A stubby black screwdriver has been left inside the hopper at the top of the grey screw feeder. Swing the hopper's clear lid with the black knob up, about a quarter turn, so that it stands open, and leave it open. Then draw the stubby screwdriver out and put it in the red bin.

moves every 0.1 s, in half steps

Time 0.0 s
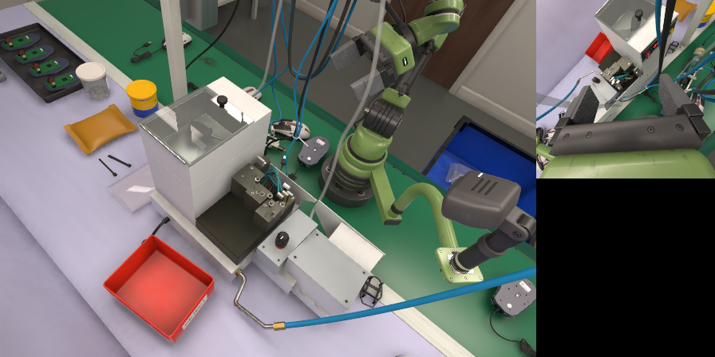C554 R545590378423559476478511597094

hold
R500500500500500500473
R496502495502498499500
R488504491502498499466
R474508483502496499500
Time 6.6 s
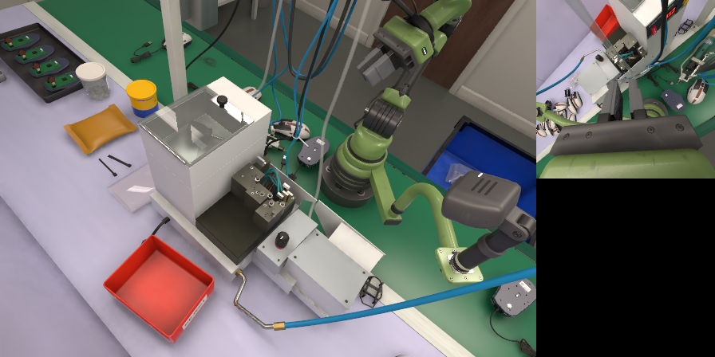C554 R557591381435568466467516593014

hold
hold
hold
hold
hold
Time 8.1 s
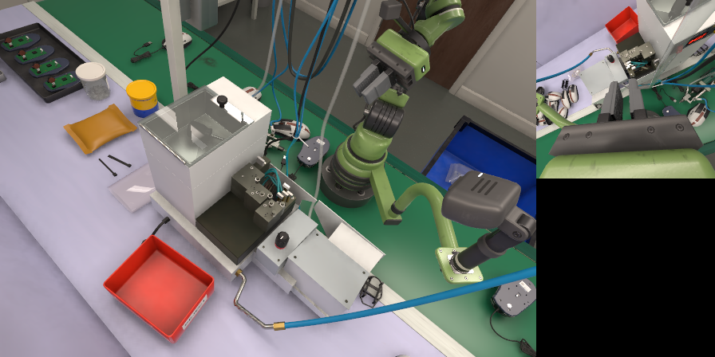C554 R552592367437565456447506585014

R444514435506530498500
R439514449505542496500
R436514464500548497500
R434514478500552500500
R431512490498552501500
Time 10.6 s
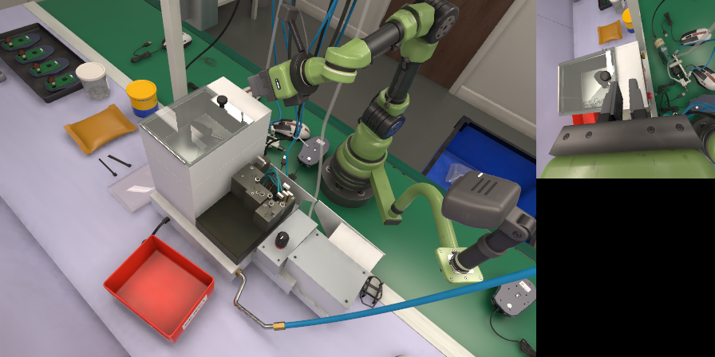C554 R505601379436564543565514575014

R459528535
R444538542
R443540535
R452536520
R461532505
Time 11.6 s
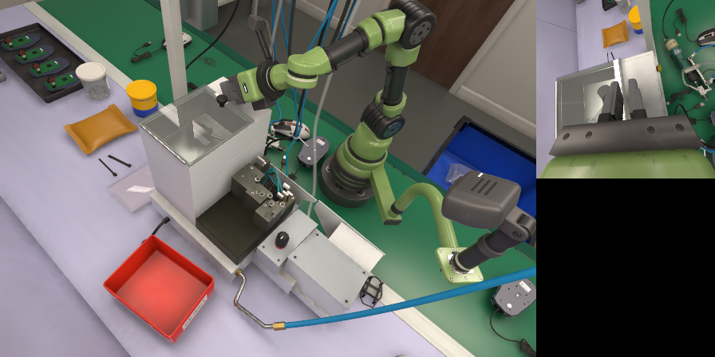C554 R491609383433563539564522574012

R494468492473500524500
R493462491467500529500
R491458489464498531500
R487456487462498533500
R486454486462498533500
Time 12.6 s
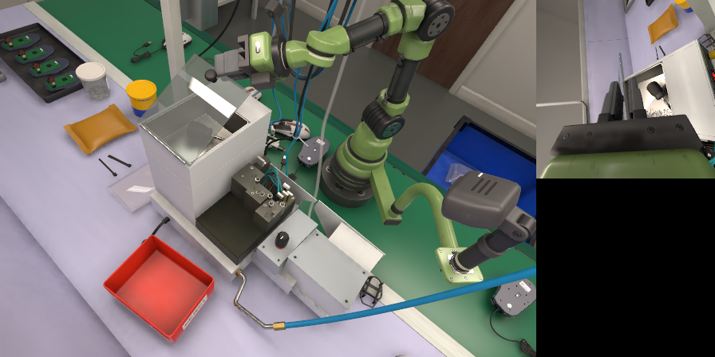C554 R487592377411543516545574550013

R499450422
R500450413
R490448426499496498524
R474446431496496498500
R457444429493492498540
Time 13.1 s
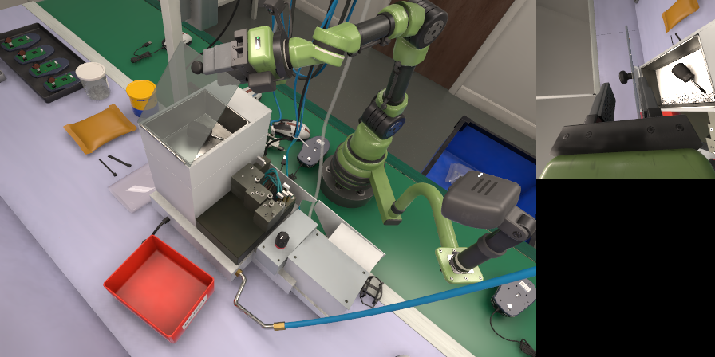C554 R485582362410541512542577548047

R443448425490488500524
R439456423486486501500
R440474427483484501500
R445490434481482502500
R453500443481482502500
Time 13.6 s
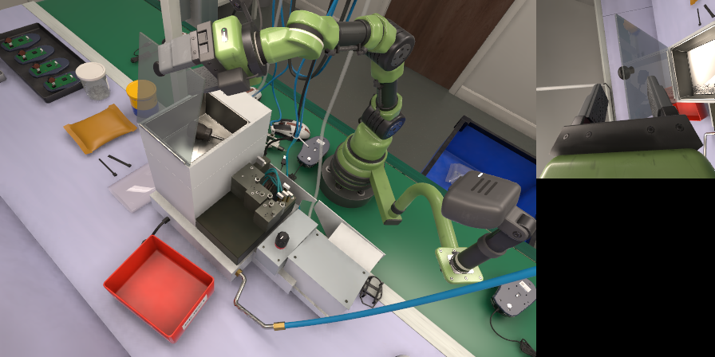C554 R473575347410543499538582544062

R460504453484486502500
R469504464488488501500
R476502470493492501500
R484500480
R489500486497498500500
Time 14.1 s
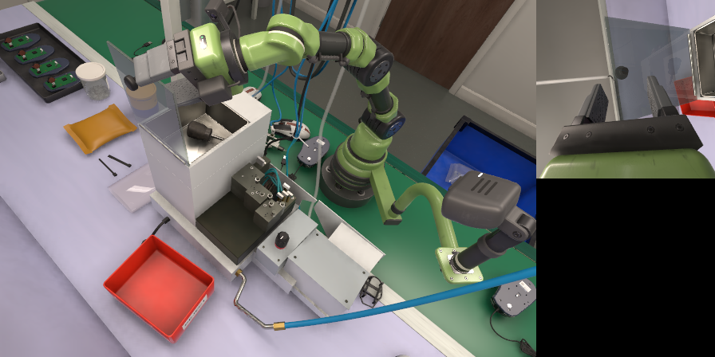C554 R468576341410542490535584541062

hold
hold
hold
hold
R503492510503496498500
R510484523511492494497
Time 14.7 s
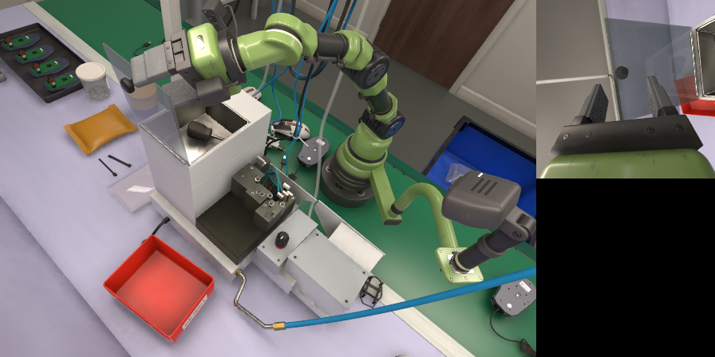C554 R467576341410543489535584541061

R522480547522486485500
R531486565535480477495
R534514575546476468500
R532546576553474461495
R526578571558474457500
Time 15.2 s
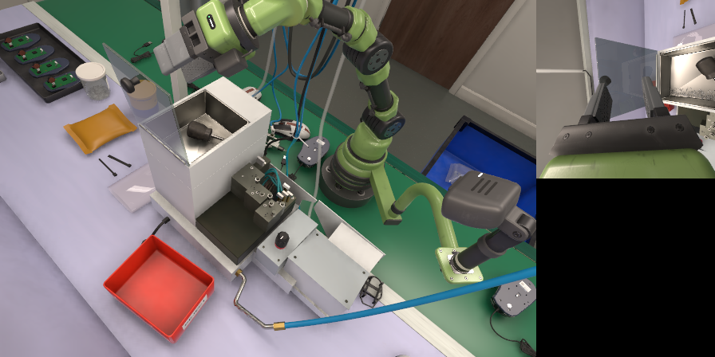C554 R473578354421561491541562567049

R521598565559474456500
R517612560559476456500
R515620557558476457500
R515620554555478457500
R514614550552480459500
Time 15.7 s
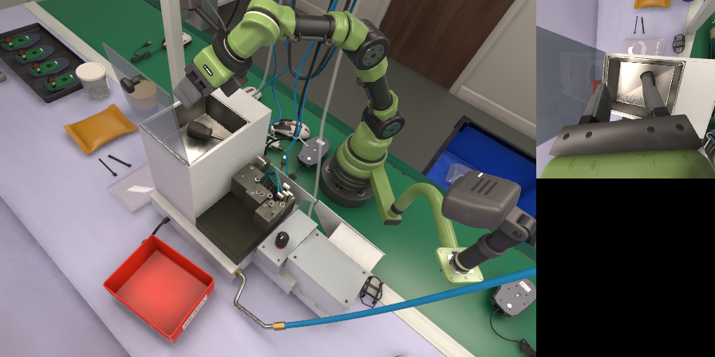C554 R476600365443582509539517590049

R511590540542484467500
R507564528530488476500
R504538518517494486500
R502520509509496493500
hold
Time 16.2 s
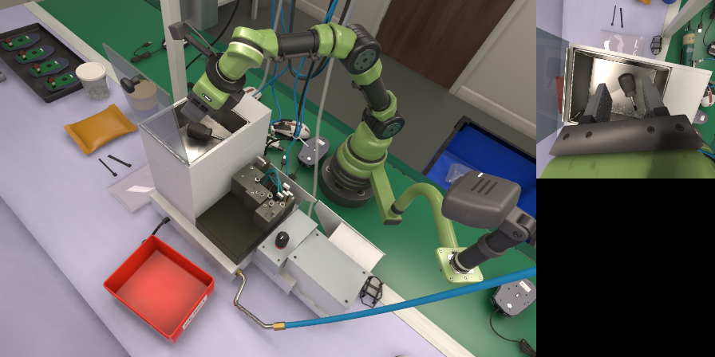C554 R477611370454586520534496594049

hold
hold
hold
R496520501
R491540502502498499500
R487562506502496499500
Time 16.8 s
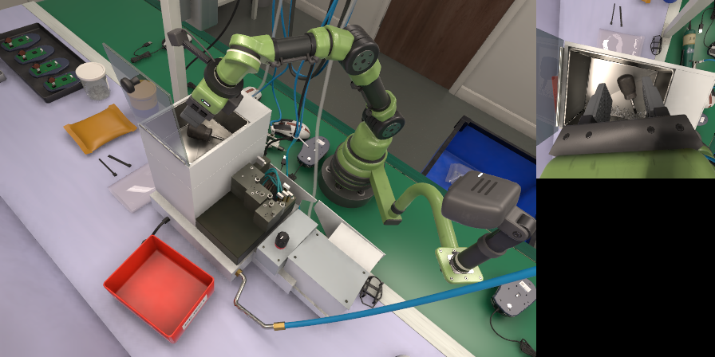C554 R476615370454586521533495594049

R485572507502496499500
R487568506502496499500
R488560504502496499500
R492542503
R495526504
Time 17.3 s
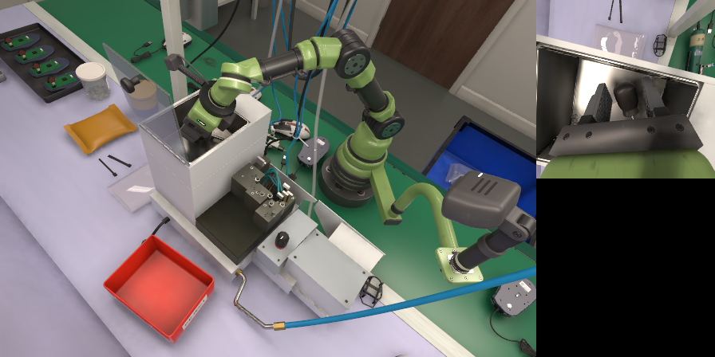C554 R474627371454587520531494595049

R498514501500498500500
hold
hold
hold
hold
R500500500500500500460
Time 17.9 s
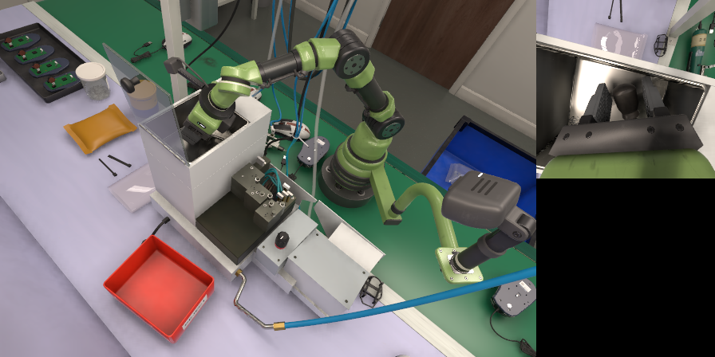C554 R474628372454587520530494595049

R500500500500500500460
R500500500500500500463
hold
hold
hold
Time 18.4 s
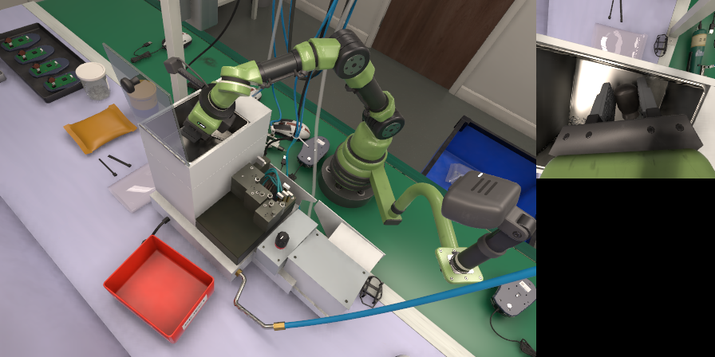C554 R474628372454587520530494595036

R500490500
R500480497498498501500
R501460494498494504500
R503442490498490504500
R505422483496486508500
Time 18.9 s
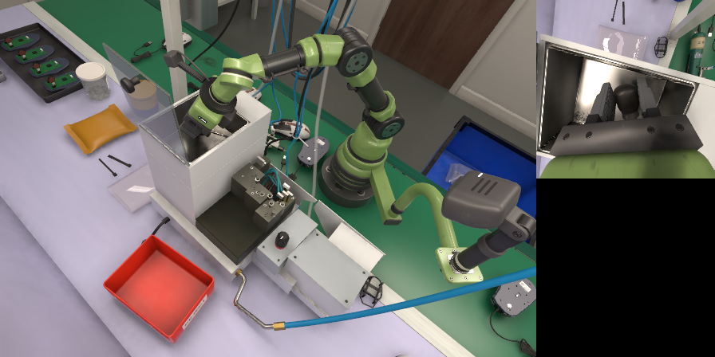C554 R474623371452586518528495596036

R509410473495484509500
R521412453490480510500
R534424430487478510500
R549450408486476511500
R559478390483476511500
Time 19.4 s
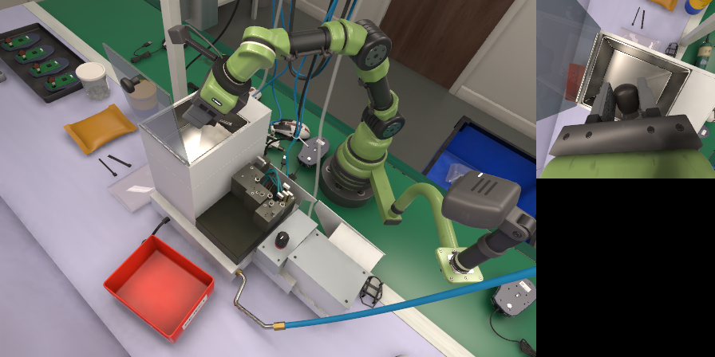C554 R479607361445583506515503599036

R559506382483478511500
R556526377485478510500
R545544376487478510500
R533558377487478510500
R517570380489478511500
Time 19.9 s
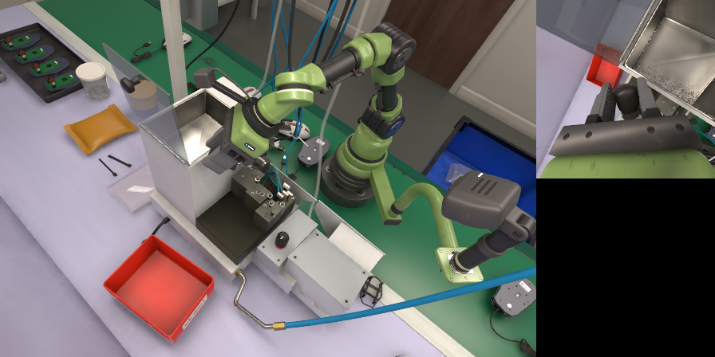C554 R489612336439579489499512599036

R502580386489480511500
R483588394490480510500
R467596404492480509500
R452600416493482508500
R441604429493484508500
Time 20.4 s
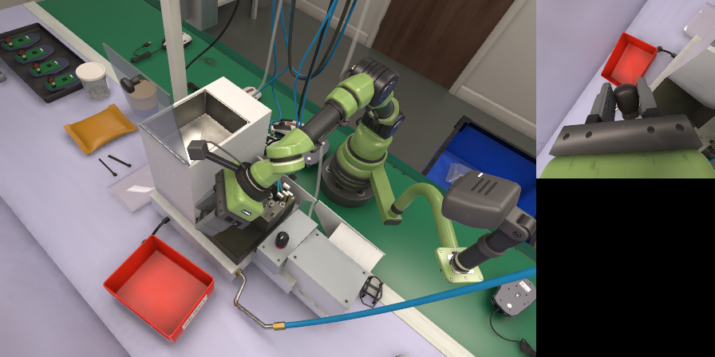C554 R485629315436573476484518597036

R434608440493486508500
R431612448493488508500
R434612455495490507500
R443608463497492505500
R457588475498494504500
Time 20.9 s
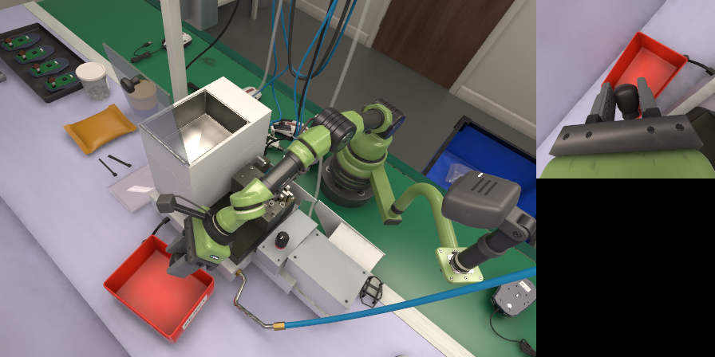C554 R473650304435569468475520595036

R470566485498494504500
R482538494500496503500
R490520497
hold
hold
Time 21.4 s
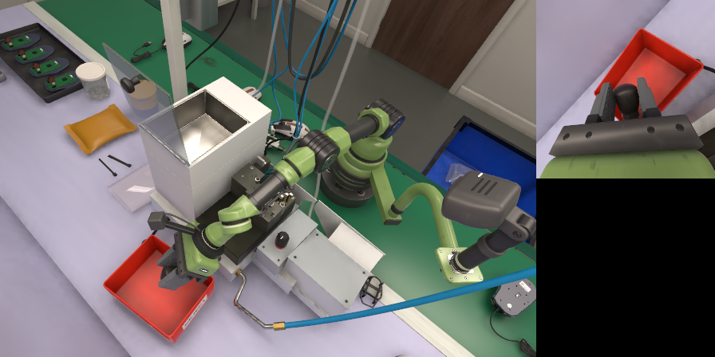C554 R469659302435568466473520594036

hold
hold
R498518497
R495536494498496501500
R495554494497494500500
R497562492497492500500
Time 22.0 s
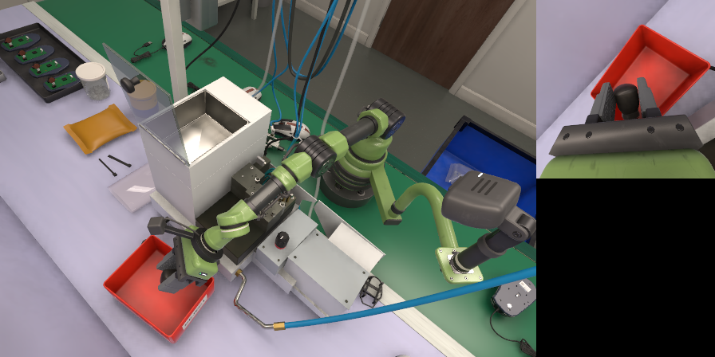C554 R468663301435568465471521594036

R499554496497494500500
R500540497
R502522499
hold
R500504500
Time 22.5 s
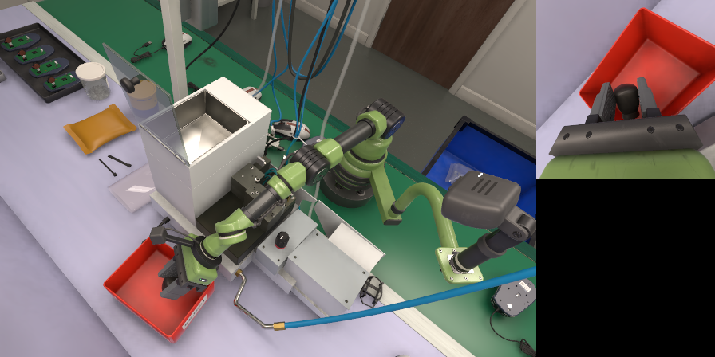C554 R468671301436567463469522592036

hold
hold
hold
R500500500500500500512
hold
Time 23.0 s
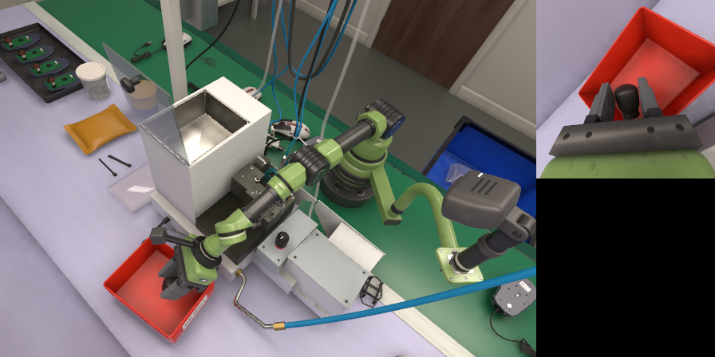C554 R468671301436567463469522592047

hold
hold
R503492500
R508476504
R516452508
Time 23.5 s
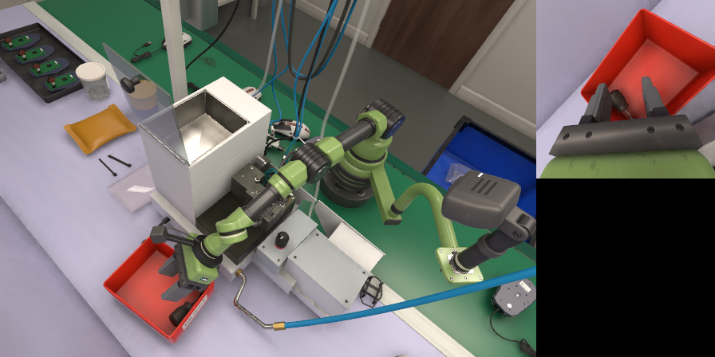C554 R469669301436567463469522592048

R524428511502500499500
R532408515
R536398517
R539396520
R536402520
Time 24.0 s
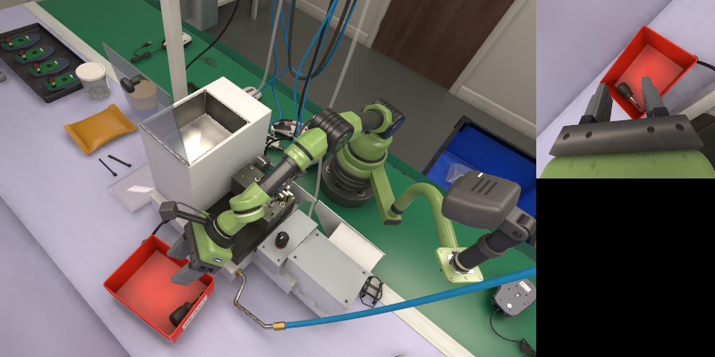C554 R475651304436568463469521593048

R532418518
R524438514498500501500
R517462509
R509480505
hold
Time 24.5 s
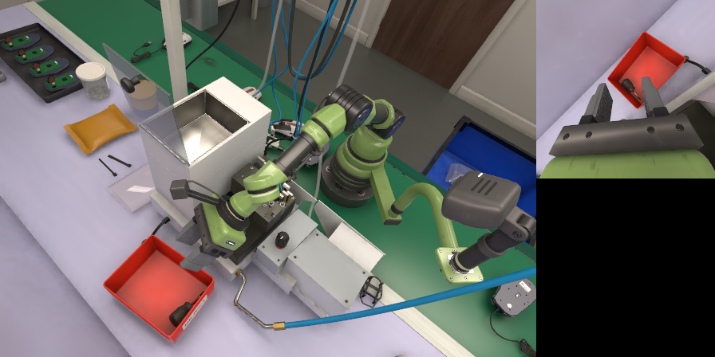C554 R479641307436567462469522592048

hold
hold
hold
hold
hold
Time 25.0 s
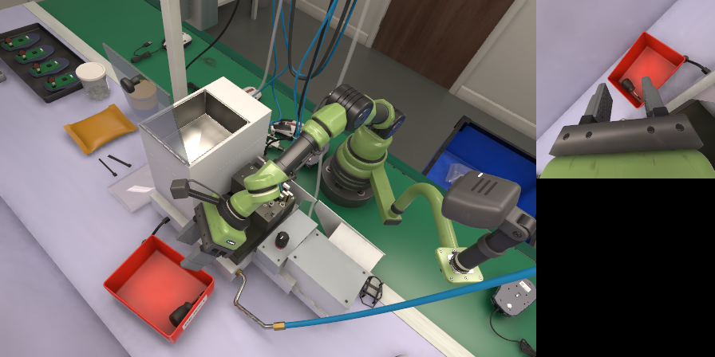C554 R480641307436567462469522592048

hold
hold
hold
hold
hold
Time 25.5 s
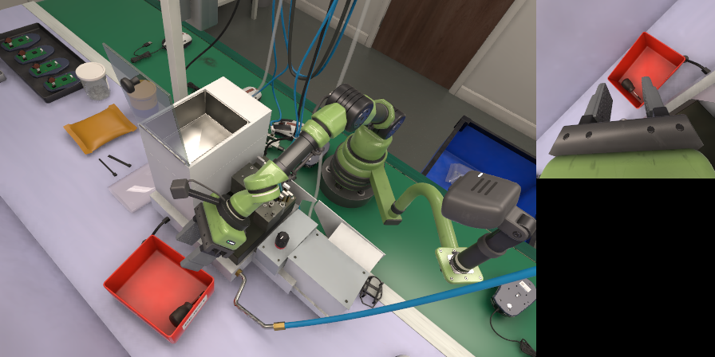C554 R479641307436567462469522592048

done
